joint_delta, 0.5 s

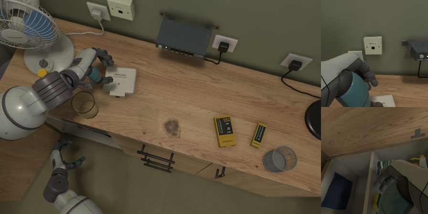R joints 21 6 -51 96 -43 -51 1, 491 121 528, 52 -41 -75, 62 78 0, 80, tips 21 8 153, 30 108 154, 6 108 154. L joints 71 21 -49 116 20 -85 78, 725 -89 970, 16 -45 -88, -98 -17 -9, 40, tips 21 -28 153, 30 -88 154, 5 -88 155. Torso joints 439. Camera 322 -309 1845, 31 3 -95, 8 -100 0

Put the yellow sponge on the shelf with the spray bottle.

done
